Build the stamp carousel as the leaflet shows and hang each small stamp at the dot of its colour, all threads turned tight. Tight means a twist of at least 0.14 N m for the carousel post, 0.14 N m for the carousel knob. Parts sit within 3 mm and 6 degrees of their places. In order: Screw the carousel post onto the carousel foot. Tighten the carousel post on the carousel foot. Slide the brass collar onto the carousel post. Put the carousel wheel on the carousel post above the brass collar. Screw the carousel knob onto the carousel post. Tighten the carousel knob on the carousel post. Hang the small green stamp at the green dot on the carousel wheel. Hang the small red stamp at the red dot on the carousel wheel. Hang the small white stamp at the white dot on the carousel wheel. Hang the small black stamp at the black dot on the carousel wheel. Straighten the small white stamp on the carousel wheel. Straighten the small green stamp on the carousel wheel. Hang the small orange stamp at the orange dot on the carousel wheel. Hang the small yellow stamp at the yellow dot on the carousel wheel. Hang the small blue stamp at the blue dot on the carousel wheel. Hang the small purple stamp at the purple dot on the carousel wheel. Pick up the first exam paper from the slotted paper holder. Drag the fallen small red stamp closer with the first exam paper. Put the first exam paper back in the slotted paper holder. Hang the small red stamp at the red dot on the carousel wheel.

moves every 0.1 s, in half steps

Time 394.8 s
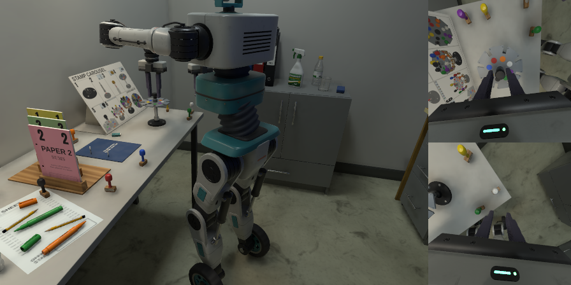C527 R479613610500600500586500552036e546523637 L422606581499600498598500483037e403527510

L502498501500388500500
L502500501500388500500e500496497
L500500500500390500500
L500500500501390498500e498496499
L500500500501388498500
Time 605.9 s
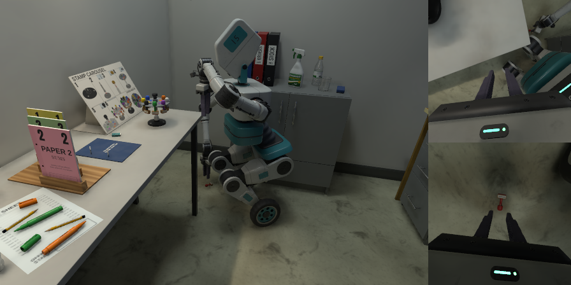C527 R488808705500600500556500417038e483672736 L486634595500600500544500590032e510587527

hold
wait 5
R500504500
R500514500
R502528500500502502500
R500542500
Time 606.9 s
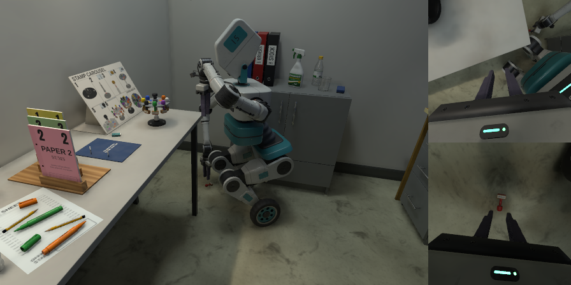C527 R488811705500600500556500417038e484675734 L486634595500600500544500590032e510587527

R502554500
R500558500
R502558502
R500550500
R500540500
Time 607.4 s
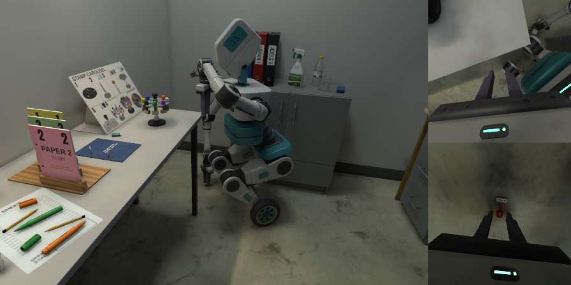C527 R488826705500600500556500417038e489685721 L486634595500600500544500590032e510587527

R500530502
R498522500
R498514500e511512481
R500508500e511508493
R500504500e506504497
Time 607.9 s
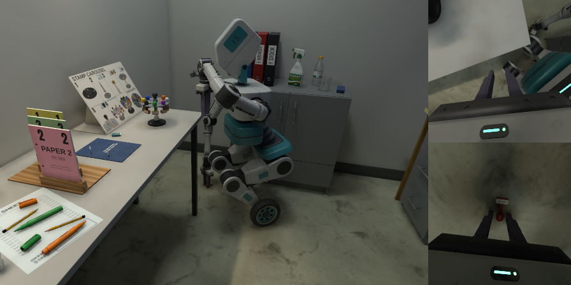C527 R488832705500600500556500417038e492689714 L486634595500600500544500590032e510587527

Re503504496
hold
hold
hold
R500504500500500500475
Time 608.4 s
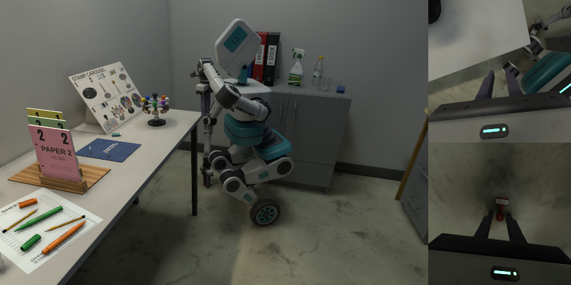C527 R488832705500600500555500417038e492689714 L486634595500600500544500590032e510587527

hold
hold
hold
R500504500
hold
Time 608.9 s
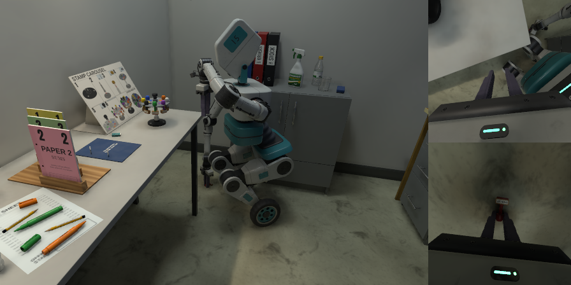C527 R488832705500600500555500417021e492689714 L486634595500600500544500590032e510587527

R500504500500500502492
hold
hold
hold
R502496500500500500500
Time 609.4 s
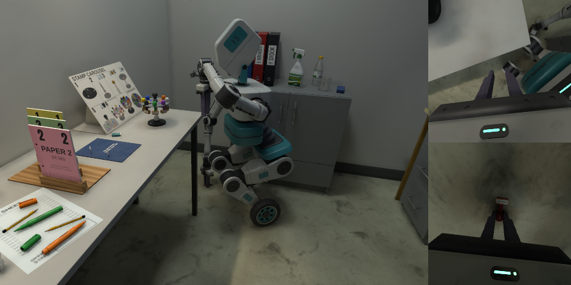C527 R488832705500600500555500417021e492690715 L486634595500600500544500590032e510587527

R502486500
R502470500
R500454500
R496442499
R498436500
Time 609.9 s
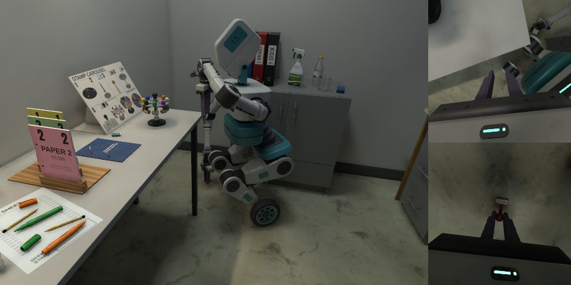C527 R488820705499600500555500417021e490683728 L486634595500600500544500590032e510587527

R500436500
R500442498
R500458498e486470526
R500474500
R502488502
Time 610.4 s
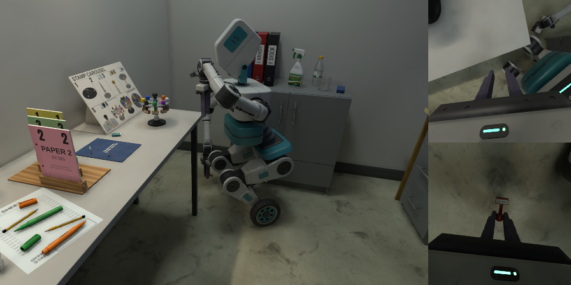C527 R488808705499600500555500417021e487673738 L486634595500600500544500590032e510587527

hold
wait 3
R500498498
R500494498e500494500 L500494500e500494500
R500486500e500486500 L500486500e500486500
R500480502e500478500 L500480500e500478500
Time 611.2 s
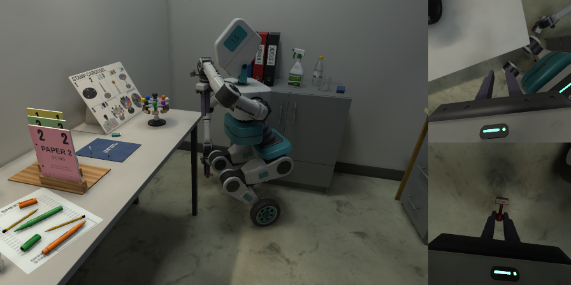C527 R488807705500600500555500417021e487672738 L486632595500600500544500590032e510586527

R500474500e500474498 L500474500e500472500
R500468500e500466498 L500468500e500466500
R500462500e500462500 L500462500e500462500
R500456500e499458504 L500456500e500460502
R500450500e499454508 L500448500e500456502
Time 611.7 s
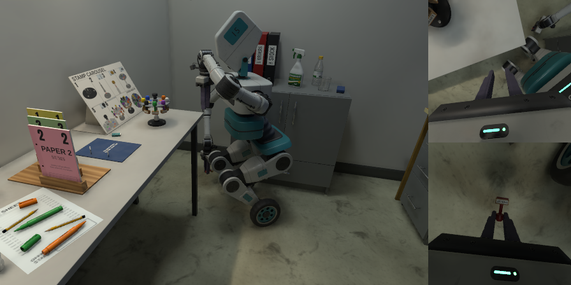C527 R488798705500600500555500417021e487662739 L486624595500600500544500590032e510576527

R500452500e499454506 L500452500e500456502
R500460502e500458500 L502460500e500460500
R500460500e500460500 L502460500e500460500
R500462500e500462498 L500462500e500460500
R500462500e500460498 L500462500e500460500
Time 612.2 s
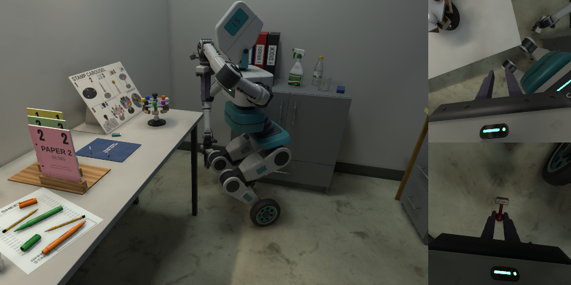C527 R488786705500600500555500417021e487650739 L486611595500600500544500590032e511565527

R502460498e500460498 L500462500e500460500
R500458500e500458500 L500458500e500458500
R500458502e500458502 L500456500e500458500
R500460502e500458500 L500458500e500460500
R500458500e500458500 L500458502e500458500
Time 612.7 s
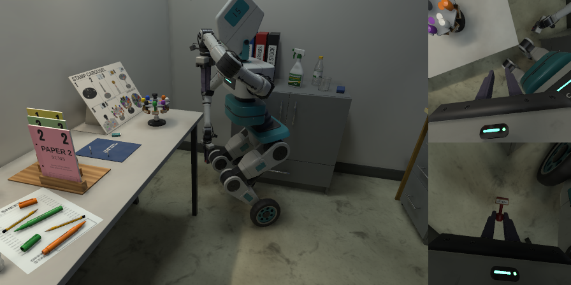C527 R488773705500600500555500417021e487639739 L486599595500600500544500590032e511554527

R500458498e500458500 L500460500e500458500
R500460500e500460498 L500462500e500460500
R500458500e500458500 L500460500e500458500
R500458500e500458500 L500458500e500458500
R500460500e500460498 L500460500e500460500
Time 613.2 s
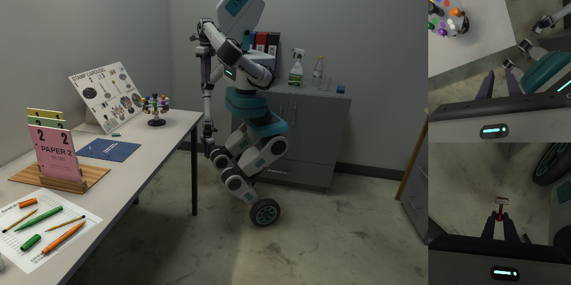C527 R488763705500600500555500417021e487627740 L486589595500600500544500590032e511542527

R500460500e500458500 L500458500e500458500
R500460500e500458500 L500458500e500458500
R500456500e500458502 L500456500e500458500
R500458500e500458500 L500460500e500460500
R500462500e500460498 L500462500e500460500
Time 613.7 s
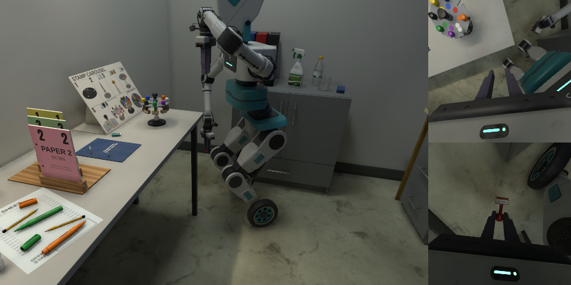C527 R488750705500600500555500417021e487616740 L486576595500600500544500590032e511531527

R500460498e500460500 L500460500e500460500
R500460500e500460500 L500460500e500460500
R500460502e500458500 L500458500e500458500
R500460500e500458500 L500460500e500458500
R500460500e500460500 L500460500e500460500
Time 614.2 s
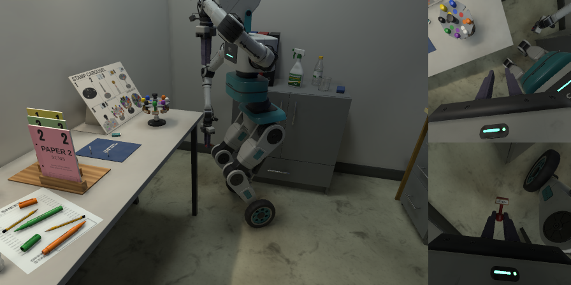C527 R488739705500600500555500417021e487605739 L486565595500600500544500590032e511519527

R500460500e500460500 L500460500e500460500
R500458500e500458500 L500458500e500458500
R500458500e500458500 L500458500e500458500
R500460500e500460500 L500460500e500460500
R500460500e500460500 L500460500e500460500
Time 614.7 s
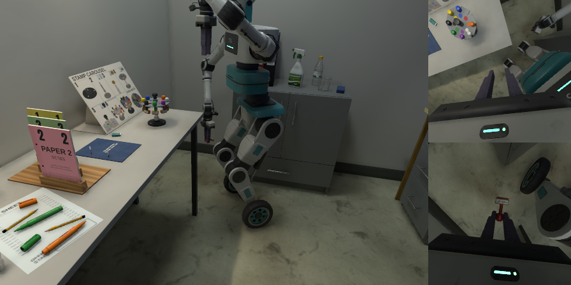C527 R488728705500600500555500417021e487594739 L486554595500600500544500590032e511508527

R500460500e500460500 L500460500e500460500
R500460500e500460500 L500460500e500460500
R500462500e500460498 L500462500e500460500
R500466500e501464494 L500466500e498462498
R502474500e501468492 L500474500e498466498
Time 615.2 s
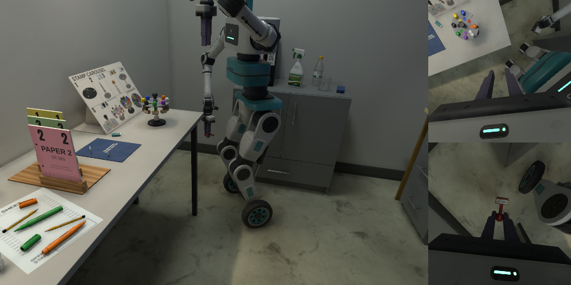C527 R488718705500600500555500417021e487583739 L486544595500600500544500590032e510497527

R502480500e501478496 L500480500e500476498
R500486500e500486500 L500488500e500486500
L500494500
hold
hold
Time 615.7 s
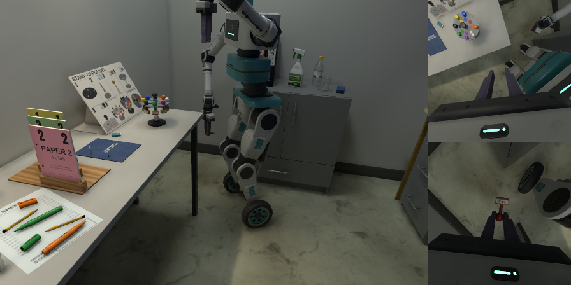C527 R488715705500600500555500417021e487580738 L486541596500600500544500590032e510494527

hold
R489474492500490500500
R478448487500482500500
R468426481500476500500
R463414477500470500500
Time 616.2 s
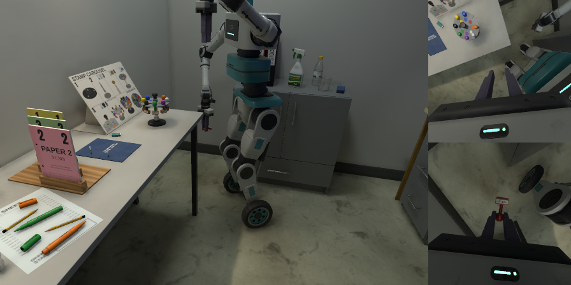C527 R484705702499600500565500424021e483573742 L486540596500600500544500590032e510494527

R459406474500466498500e461436519
R459402476500466498500e464434515
R459402476500466500500e472436514
R459402474500466500500e480440515
R460402470502464498500
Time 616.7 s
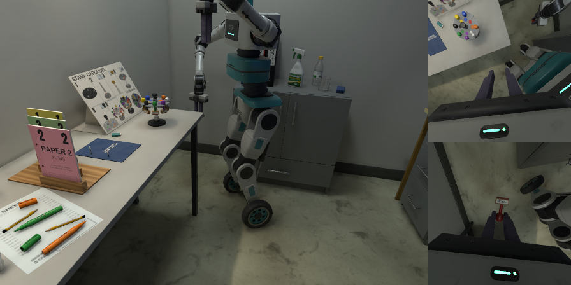C527 R471676695499600499587500451021e475556747 L486540596500600500544500590032e510494527

R460404468502464498500
R465406463500464500500
R468406455500462500500
R473408446500452498500
R479412436502442498500e462466470
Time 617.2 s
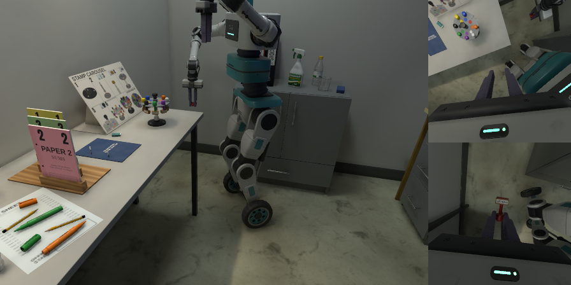C527 R463650682500600500599500489021e471544747 L486540596500600500544500590032e510494527

R486418429502436500500e453466457
R490424424500434500500e453468449
R497428419500434500500e453470445
R500432415500432500500e453470435
R500440411500432500500
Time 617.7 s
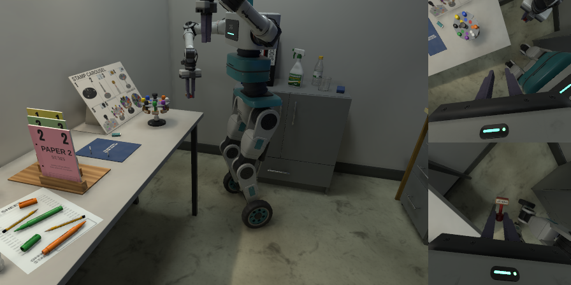C527 R461630661500600500586500551021e458535732 L486540596500600500544500590032e510493527

R499450405500432500500
R498466399500430500500
R494484396500428500500
R493504394498430500500
R491520394498434500500
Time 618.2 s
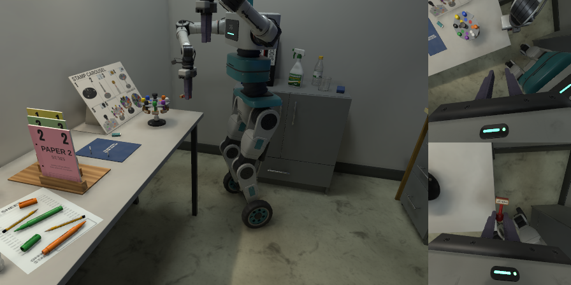C527 R460625633500600501537499593021e448533705 L486540595500600500544500590032e510493527

R490528400498436500500e494516398
R490532410498440502500e501514407
R495540437498458502500e505522434
R497546463498478502500e507530463
R496548485
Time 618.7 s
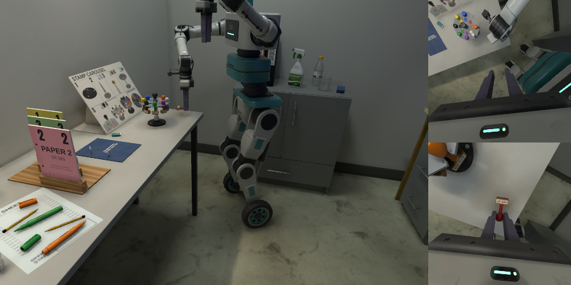C527 R458635615500600500499500600021e448539684 L486540596500600500544500590032e510494527

R498544498
R498528502500500500500
hold
hold
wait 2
R500502500
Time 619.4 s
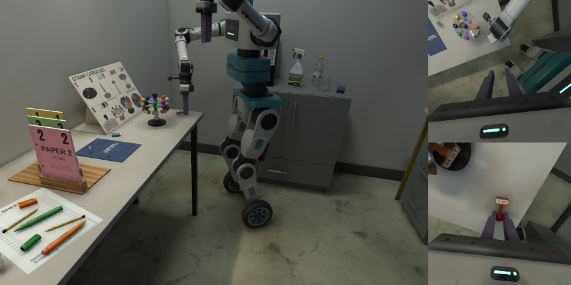C527 R458640615500600500498500600021e449542683 L486540596500600500544500590032e510493527

R500504500
R500506500
R500504500
hold
R500500500500500500517
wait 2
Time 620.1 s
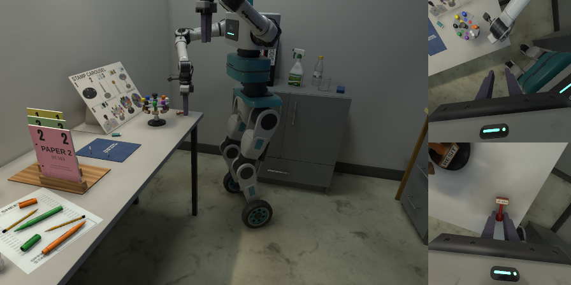C527 R458641615500600500499500600021e449543683 L486540595500600500544500590032e510493527

hold
hold
hold
hold
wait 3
R500498500499500508500
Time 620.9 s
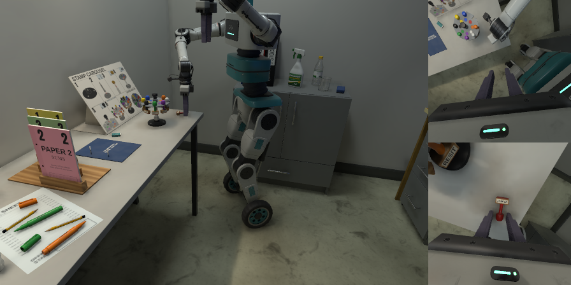C527 R458641615499600500499500600038e449543683 L486540596500600500544500590032e510493527

R498494500500500518500
R498492500500500530500
R496494501501500538500
R494496501500502542500
R494496499500502544500
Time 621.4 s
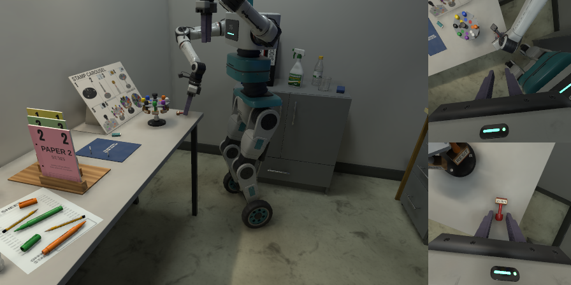C527 R457640615467594500499500600038e450540676 L486540596500600500544500590032e510493527

R496496499500500544500
R496498499500500542500
R496500499499500534500
R496500499500500526500
R498502502500500514500
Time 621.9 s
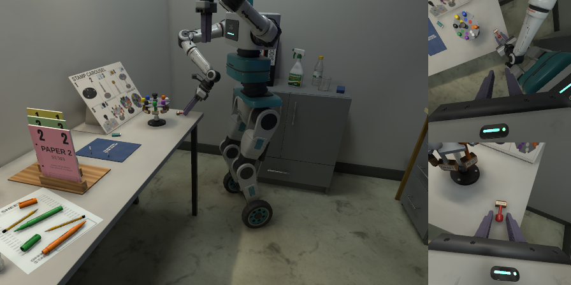C527 R456639615439579499499500600038e455544663 L486540596500600500544500590032e510493527

hold
R500502500
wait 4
R500500500500500500475
hold
hold
hold
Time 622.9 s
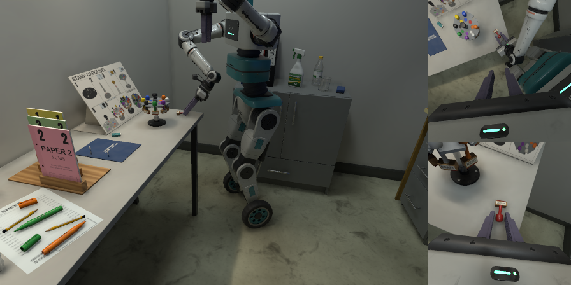C527 R456640615439579499499500600021e456545662 L486540596500600500544500590032e510493527

hold
hold
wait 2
R502476500495506489500
R506454501487514476500
R504452499481522463500
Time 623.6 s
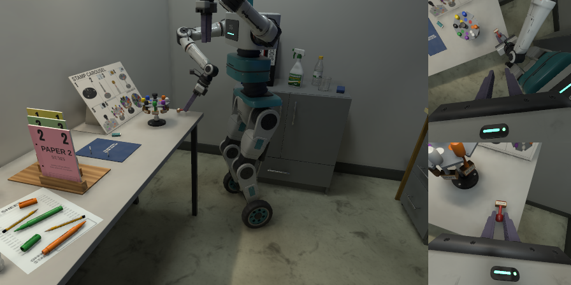C527 R457633615448586498506506600021e453541667 L486540595500600500544500590032e510493527

R503462496478524455500
R505474495477526450500
R507486493475528450500
R507492493475528450500
R505490493475528450500
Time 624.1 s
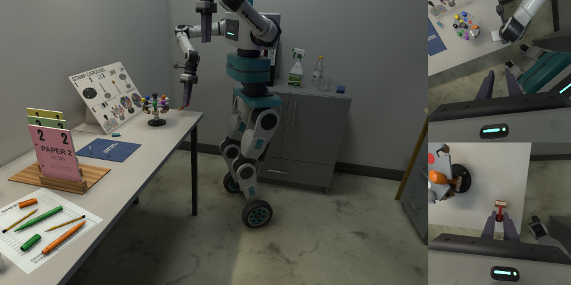C527 R458628613491598485538518591021e448539691 L486540595500600501544500590032e510493527

R505488491472528452500
R503488490472528452500
R503488492475526450500
R501488490475526450500
R501488490475528450500
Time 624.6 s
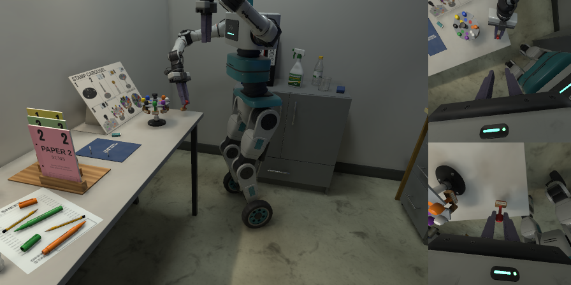C527 R459624610528587459567513573021e451547709 L486540595500600501544500590032e510493527

R503488490474528452500
R503490492476524456500
R501496494481520463500
R499512496489512478500
R496526497
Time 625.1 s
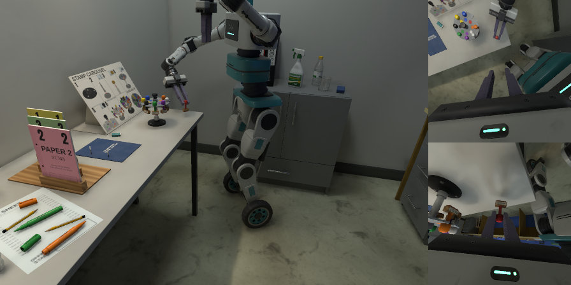C527 R459625609543567440581500558021e457559717 L486540596500600500544500590032e510493527

R498532498
R500532500
R502522500
hold
hold
hold
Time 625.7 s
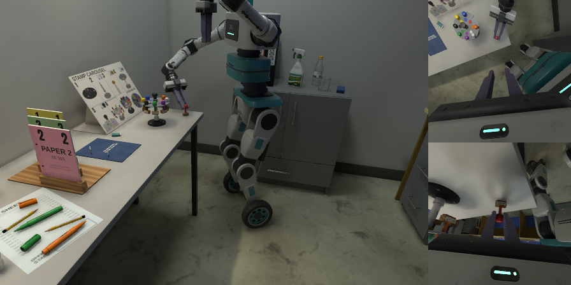C527 R459630609543567440581500558021e458562715 L486540595500600500544500590032e510493527

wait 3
R500502500
hold
R500504500
hold
R500502500
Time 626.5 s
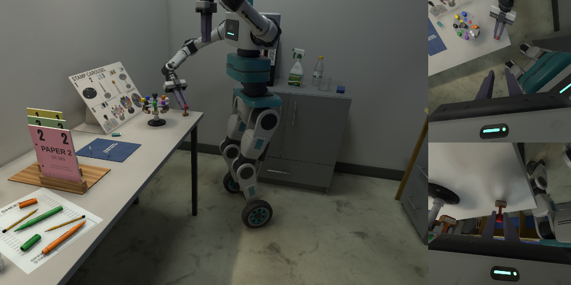C527 R459631609543567440581500559021e458562715 L486540596500600500544500590032e510493527

R500502500500500498517
hold
hold
hold
hold
hold
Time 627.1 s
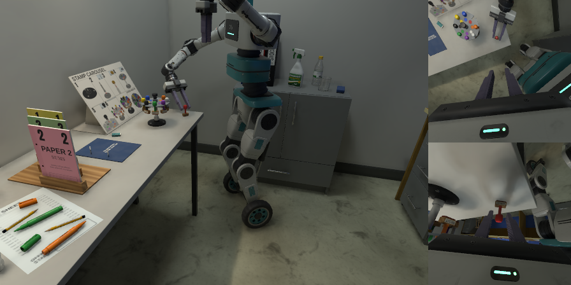C527 R459631609544567440581499559038e458562715 L486540596500600500544500590032e510493527

hold
hold
R493478509500502502500
R485460518502502502500
R488454516513500510500
R493460509526500518500
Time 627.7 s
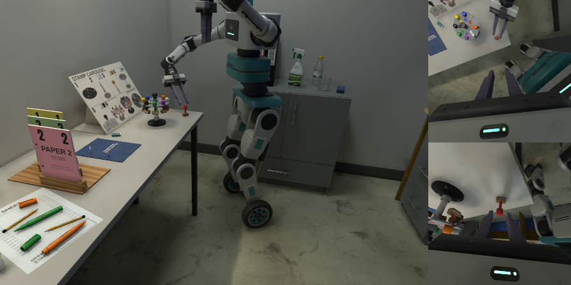C527 R457623612539573444582500558038e457557718 L486540596500600500544500590032e510493527

R500472500537500525500
R505484495542498530500
R505486491546500533500
R505486493548500533500e472424397
R505484493544500530500e483430391
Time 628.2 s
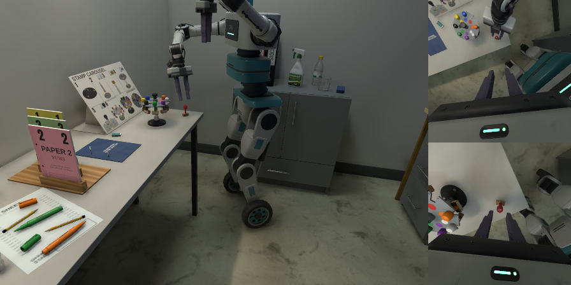C527 R457618610514597480581500559038e448538700 L486540595500600500544500590032e510493527

R505484495539502528500e496450400
R503488496529502522500
R503492496520500515500
R502496498511500508500
hold
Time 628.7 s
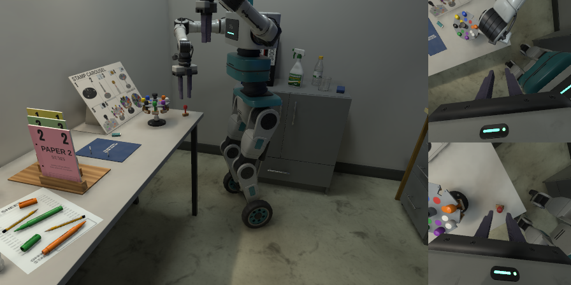C527 R458615609499600500582501558038e448529681 L486540595500600500544500590032e510493527

hold
hold
hold
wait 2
R500512500
R500524500
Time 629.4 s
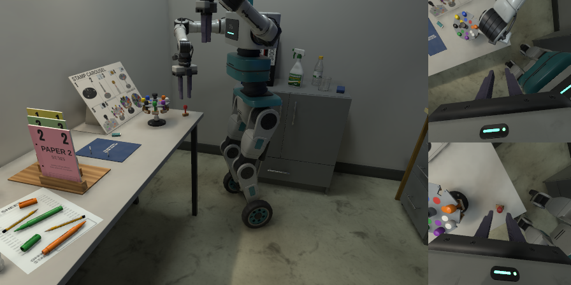C527 R458616609499600500582501558038e448530681 L486540596500600500544500590032e510493527

R500536500
R500544500
R502544498
R500536500
R500526500
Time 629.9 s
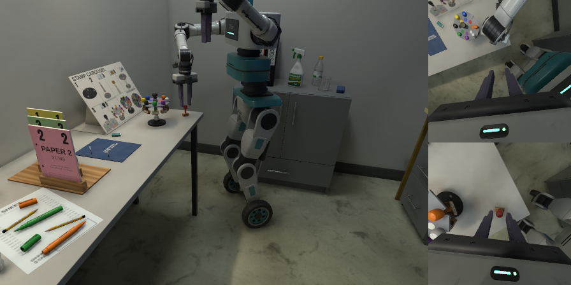C527 R458627609499600500582501558038e449536680 L486540595500600500544500590032e510493527

R500518500500500500475
hold
R500502500
hold
hold
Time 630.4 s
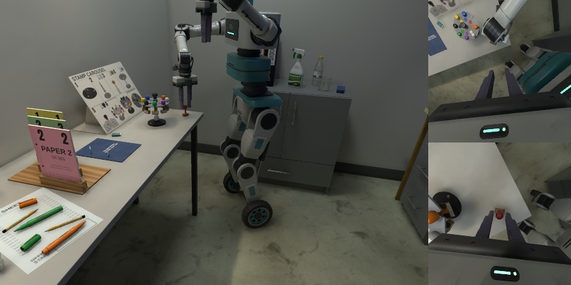C527 R458629609499600500582501558024e449537680 L486540596500600500544500590032e510493527

hold
hold
hold
R498472500
R496442499500504498500
R481420503500514498500
